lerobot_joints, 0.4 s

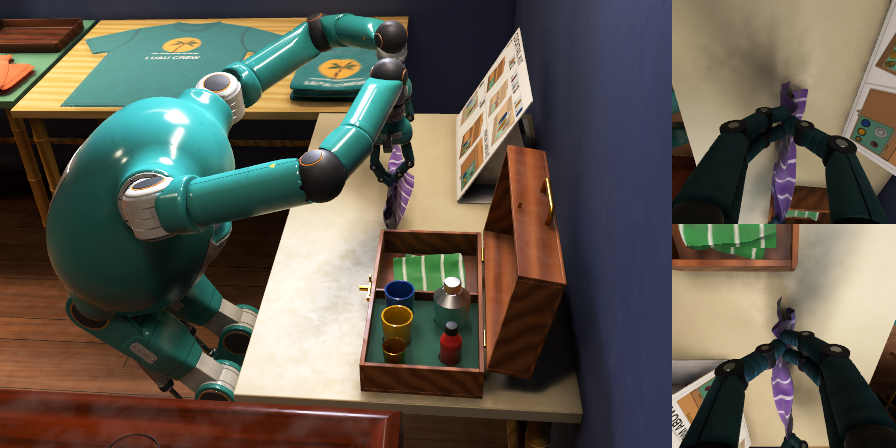R joints 132 34 -69 78 -79 101 72, 516 42 941, 0 0 -100, -100 -5 0, 0, tips 0 -6 145, 12 4 146, -12 5 146. L joints 118 81 -63 104 -75 103 57, 502 259 935, 0 0 -100, 100 6 0, 0, tips 0 7 144, 12 -2 145, -12 -4 144. Torso joints 326. Base. Camera 640 -1384 1825, -14 81 -57, 99 13 -6
{"right_j1.pos": 132.1, "right_j2.pos": 34.1, "right_j3.pos": -69.3, "right_j4.pos": 78.2, "right_j5.pos": -78.9, "right_j6.pos": 101.4, "right_j7.pos": 72.3, "right_grip.pos": 0, "right_thumb_x.pos": 0.0, "right_thumb_y.pos": -6.5, "right_thumb_z.pos": 145.2, "right_index_x.pos": 11.5, "right_index_y.pos": 4.5, "right_index_z.pos": 146.4, "right_middle_x.pos": -11.5, "right_middle_y.pos": 4.8, "right_middle_z.pos": 145.9, "left_j1.pos": 117.9, "left_j2.pos": 80.8, "left_j3.pos": -63.1, "left_j4.pos": 104.0, "left_j5.pos": -75.0, "left_j6.pos": 103.0, "left_j7.pos": 56.9, "left_grip.pos": 0, "left_thumb_x.pos": 0.0, "left_thumb_y.pos": 7.3, "left_thumb_z.pos": 143.9, "left_index_x.pos": 11.5, "left_index_y.pos": -1.9, "left_index_z.pos": 145.3, "left_middle_x.pos": -11.5, "left_middle_y.pos": -3.8, "left_middle_z.pos": 144.1, "t1.pos": 325.9, "forward.pos": 0.0, "left.pos": 0.0, "turn_left.pos": 0.0}

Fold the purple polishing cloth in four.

{"right_j1.pos": 132.6, "right_j2.pos": 32.1, "right_j3.pos": -70.0, "right_j4.pos": 71.8, "right_j5.pos": -80.3, "right_j6.pos": 101.4, "right_j7.pos": 64.9, "right_grip.pos": 0, "right_thumb_x.pos": 0.0, "right_thumb_y.pos": 18.1, "right_thumb_z.pos": 130.2, "right_index_x.pos": 11.5, "right_index_y.pos": -14.0, "right_index_z.pos": 136.1, "right_middle_x.pos": -11.5, "right_middle_y.pos": -13.1, "right_middle_z.pos": 136.4, "left_j1.pos": 118.8, "left_j2.pos": 79.6, "left_j3.pos": -64.3, "left_j4.pos": 101.3, "left_j5.pos": -75.9, "left_j6.pos": 103.1, "left_j7.pos": 58.0, "left_grip.pos": 0, "left_thumb_x.pos": 0.0, "left_thumb_y.pos": -13.3, "left_thumb_z.pos": 131.8, "left_index_x.pos": 11.5, "left_index_y.pos": 14.1, "left_index_z.pos": 136.2, "left_middle_x.pos": -11.5, "left_middle_y.pos": 8.8, "left_middle_z.pos": 137.4, "t1.pos": 324.8, "forward.pos": -0.1, "left.pos": 0.0, "turn_left.pos": 0.0}
